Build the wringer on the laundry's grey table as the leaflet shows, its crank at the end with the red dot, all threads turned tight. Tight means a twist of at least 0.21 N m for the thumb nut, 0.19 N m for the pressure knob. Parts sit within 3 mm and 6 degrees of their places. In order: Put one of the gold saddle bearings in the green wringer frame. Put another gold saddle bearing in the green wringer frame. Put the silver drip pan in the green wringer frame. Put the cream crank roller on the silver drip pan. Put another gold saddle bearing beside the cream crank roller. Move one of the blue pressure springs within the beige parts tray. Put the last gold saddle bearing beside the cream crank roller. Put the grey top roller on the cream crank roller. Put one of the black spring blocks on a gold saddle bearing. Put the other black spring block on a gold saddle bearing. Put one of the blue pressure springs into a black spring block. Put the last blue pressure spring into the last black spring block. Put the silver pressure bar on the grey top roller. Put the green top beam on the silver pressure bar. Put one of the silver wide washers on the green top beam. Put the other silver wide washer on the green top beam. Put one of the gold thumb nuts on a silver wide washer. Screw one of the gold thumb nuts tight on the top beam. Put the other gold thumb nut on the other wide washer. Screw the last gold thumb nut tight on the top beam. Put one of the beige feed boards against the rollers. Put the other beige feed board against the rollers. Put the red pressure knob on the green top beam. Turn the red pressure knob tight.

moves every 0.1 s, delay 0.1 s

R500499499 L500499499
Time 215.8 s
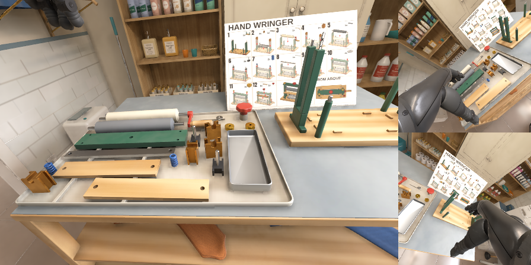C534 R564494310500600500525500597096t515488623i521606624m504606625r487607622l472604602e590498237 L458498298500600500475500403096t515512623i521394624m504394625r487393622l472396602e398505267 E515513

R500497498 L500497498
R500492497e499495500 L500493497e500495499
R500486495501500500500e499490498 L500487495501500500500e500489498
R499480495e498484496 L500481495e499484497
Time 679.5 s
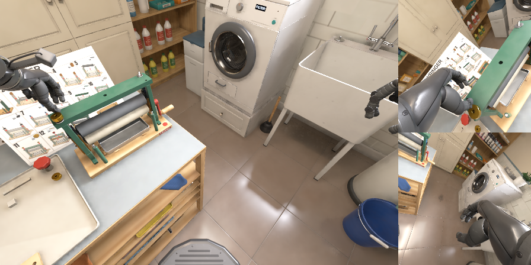C551 R600570315500600500465500594033t515523625i524570626m506571626r490540566l479539560e638551227 L399587345499600500534500406035t518475624i524425625m507425626r490460566l479461559e366549256 E500550

L509501499t501510501
L508501497t500510501
L507501495t499510501
L506501494t498510501
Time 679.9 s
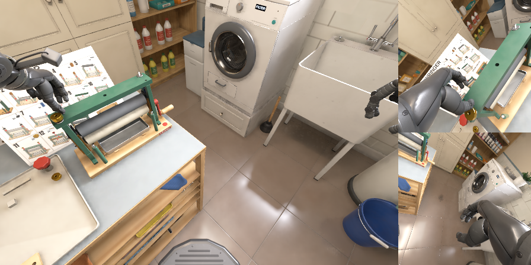C551 R600570315500600500465500594033t515523625i524570626m506571626r490540566l479539560e638551227 L402587346499600500534501406038t519478624i524425625m507425626r490460566l479461559e366549257 E500550

L505501493t496510501
L503501493t495510500
L501501492t494508500
L500501493t493506500
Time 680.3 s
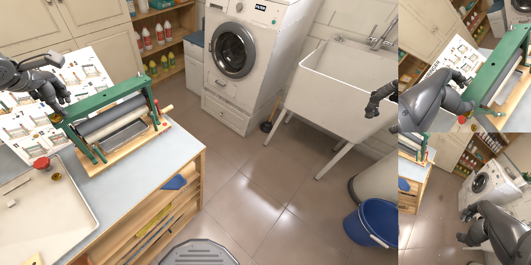C551 R600570315500600500465500594033t515523625i524570626m506571626r490540566l479539560e638551227 L404587344499600500534501406044t519484625i524425625m507425626r490460566l479461559e366549256 E500550

L499501493t493504500
L499501494t492502500
L498501494t492500499
L496500494t492499499
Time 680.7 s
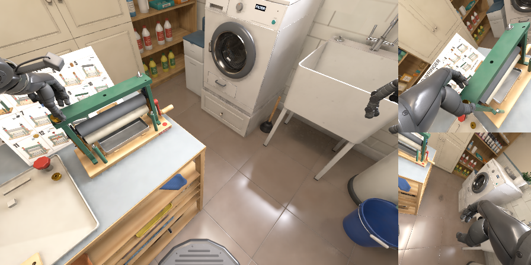C551 R600570315500600500465500594033t515523625i524570626m506571626r490540566l479539560e638551227 L404587342499600500534501406047t517488625i524425625m507425626r490460566l479461559e365550255 E500550

L495500494t493497499
L494500495t494496499
L494501497t495494499
L493501498t496493499
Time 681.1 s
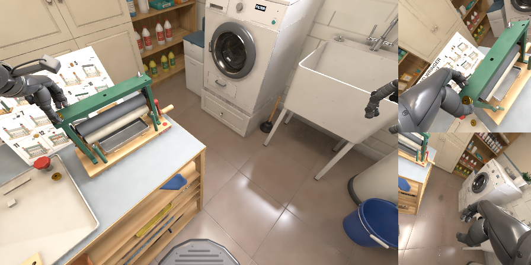C551 R600570315500600500465500594033t515523625i524570626m506571626r490540566l479539560e638551228 L403587340499600500534501406048t514488625i524425625m507425626r490460566l479461559e365550253 E500550

L493500499t497492499
L493500500t498492499
L493500502t499491499
L494500503t500490500
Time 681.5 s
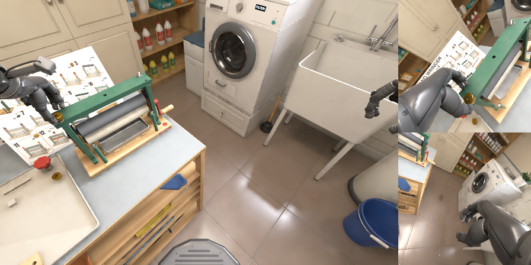C551 R600570315500600500465500594033t515523625i524570626m506571626r490540566l479539560e638551228 L401587339499600500534500406046t512486624i524425625m507425626r490460566l479461559e364550251 E500550

L494500504
L494500505t502489500
L495500506t503489499
L496500507t504490499
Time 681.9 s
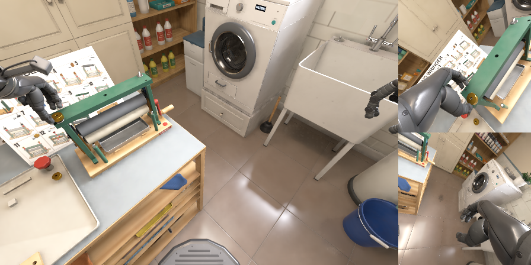C551 R600570315500600500465500594033t515523625i524570626m506571626r490540566l479539560e638551228 L399587339499600500534500406044t510484625i524425625m507425626r490460566l479461559e365550251 E500550

L498500508t505491499
L499500508t506492499
L500500507t507493499
Lt507495499
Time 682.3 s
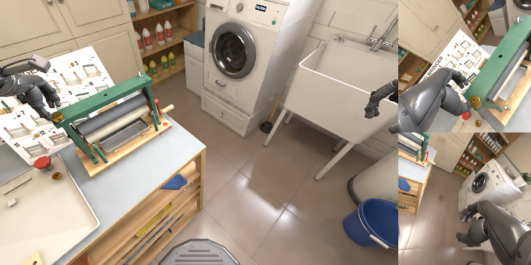C551 R600570315500600500465500594033t515523625i524570626m506571626r490540566l479539560e639551228 L398587341499600500534500406039t511479624i524425625m507425626r490460566l479461559e365550252 E500550

Lt507497500
L503499502t507499500
Lt507501501
Lt507502501
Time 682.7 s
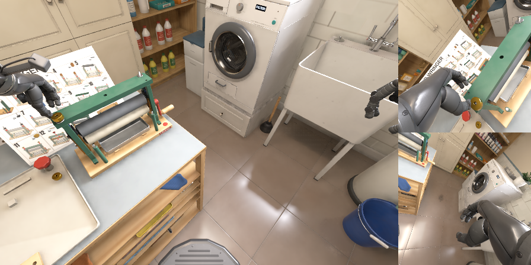C551 R600570315500600500465500594033t515523625i524570626m506571626r490540566l479539560e639551228 L397587342499600500534500406035t513476623i524425625m507425626r490460566l479461559e365550252 E500550

Lt508503501
L504500503t508504501
L504500506t508504501
L505500507t508504501
L506500508t509504500
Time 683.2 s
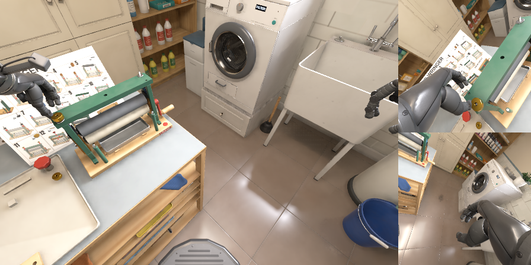C551 R600570315500600500465500594033t515523625i524570626m506571626r490540566l479539560e639551228 L397587343499600500534500406039t514479624i524425625m507425626r490460566l479461559e365550252 E500550

L508500507
L509500507
L511500505t510505501
L511500503
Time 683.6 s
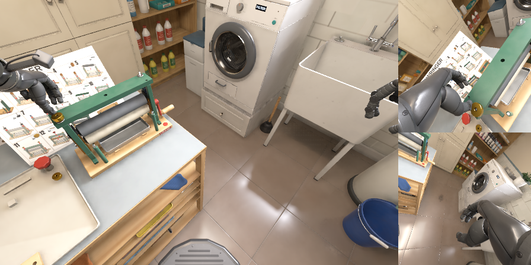C551 R600570315500600500465500594033t515523625i524570626m506571626r490540566l479539560e639551227 L398587345499600500534500406038t515478624i524425625m507425626r490460566l479461559e366550255 E500550

L511501500t507508501
L510501499t503509501
L508501497t500509501
L507501497t498509500
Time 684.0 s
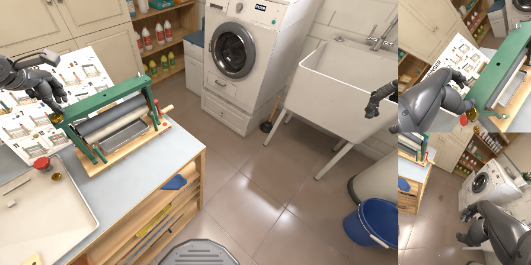C551 R600570315500600500465500594033t515523625i524570626m506571626r490540566l479539560e638551227 L401587346499600500534500406039t523479624i524425625m507425626r490460566l479461559e366550257 E500550

L506501495t497508500
L505501494t496507500
L503501493t495506500
L502501493t493505500
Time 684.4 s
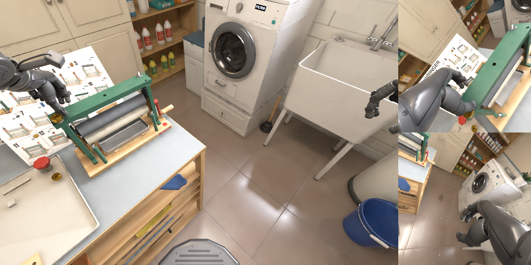C551 R600570315500600500465500594033t515523625i524570626m506571626r490540566l479539560e638551227 L403587345499600500534501406043t522483624i524425625m507425626r490460566l479461559e366550257 E500550

L501500493t492504500
L501500493t491503500
L499500493t491503500
L498501494t491502500
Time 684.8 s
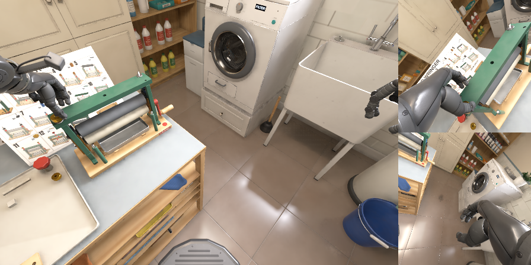C551 R600570315500600500465500594033t515523625i524570626m506571626r490540566l479539560e638551227 L404587342499600500534501406044t518484625i524425625m507425626r490460566l479461559e366550255 E500550

L497501495t491501500
Lt491501499
L497500498t491500499
Lt490500499
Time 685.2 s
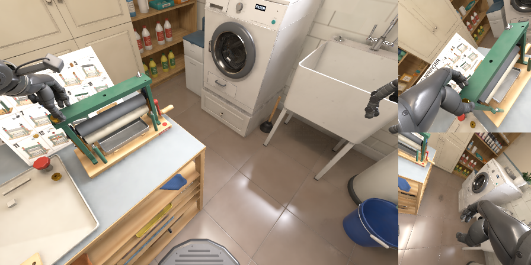C551 R600570315500600500465500594033t515523625i524570626m506571626r490540566l479539560e638551227 L404587341499600501534501406044t517484625i524425625m507425626r490460566l479461559e365550255 E500550

Lt490500499
L498501498t495496500i499504500m500504500
L503500496t497495500
L504500494t498495500
L501500492i500501500m500502499
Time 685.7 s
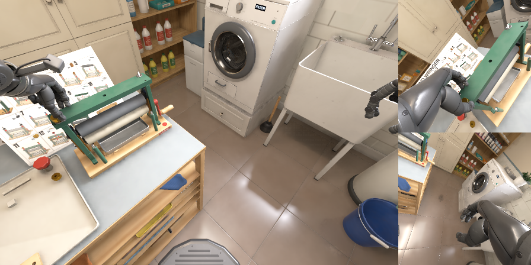C551 R600570315500600500465500594033t515523625i524570626m506571626r490540566l479539560e638551227 L405587340499600500534501406036t516480625i523429625m507428626r490460566l479461559e365550255 E500550

L496500490500494500500t500493499i500503500m499504499r500499498l500500499
L493500487500476500500t499498500i501500500m499500500r500499500l500500501
Re499500500 L493500488500459500500m500499500r500500501l500500501e506495520
L497500494500451500500t499501500i500499500e512493536
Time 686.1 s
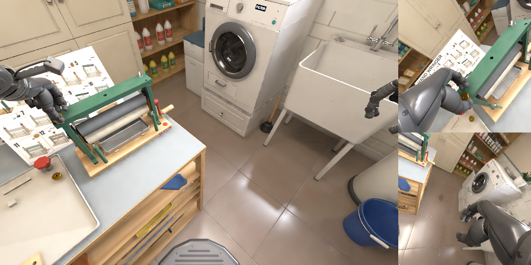C551 R600570315500600500465500594033t515523625i524570626m506571626r490540566l479539560e638551228 L404587336499600500552501415030t515476624i524430625m506430625r490459565l478461559e366550257 E500550

L499499499500452500500e516493543
L501500501500456501500
L501500501499460500500e518488535
L501501501499460500500e519469530
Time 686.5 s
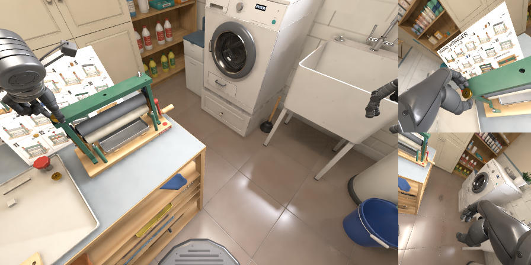C551 R600570315500600500465500594033t515523625i524570626m506571626r490540566l479539560e638551227 L403587335499600501592501461032t515477624i524430625m506429625r490460566l478461560e372547271 E500550

L500499501500458500500e522455526
L499498500500463501500e520461520
L499497500500478501500
hold
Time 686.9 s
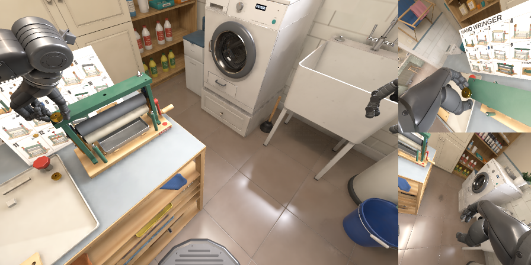C551 R600570315500600500466500594033t515523625i524570626m506571626r490540566l479539560e638551227 L404587335499600501600501507032t515477624i524430625m507429625r490460566l478461560e378535278 E500550

hold
hold
hold
hold
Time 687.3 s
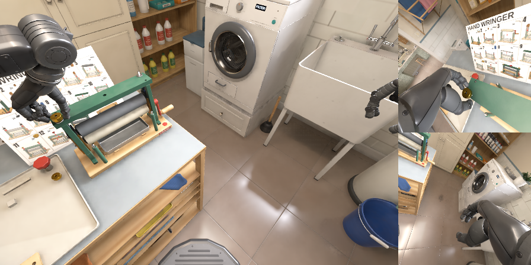C551 R600570315500600500465500594033t515523625i524570626m506571626r490540566l479539560e638551227 L404587335499600500599501514032t515477624i524430625m507429625r490460566l478461560e379533279 E500550

L500500499
hold
hold
L499500500
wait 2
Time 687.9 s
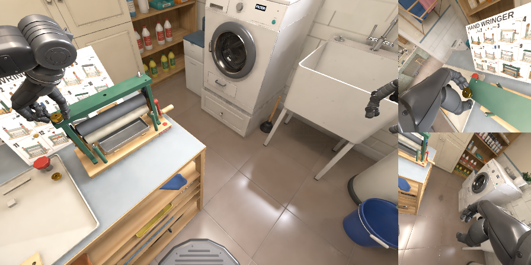C551 R600570315500600500465500594033t515523625i524570626m506571626r490540566l479539560e638551227 L404587335499600500599501513032t515477624i524430625m507429625r490460566l478461560e379533279 E500550

Lt500495500i500505500m500504500
hold
Lt500495500i500505500m500504500
Lt500496500i500505500m500504500
Lt500496500i500501500m500504500
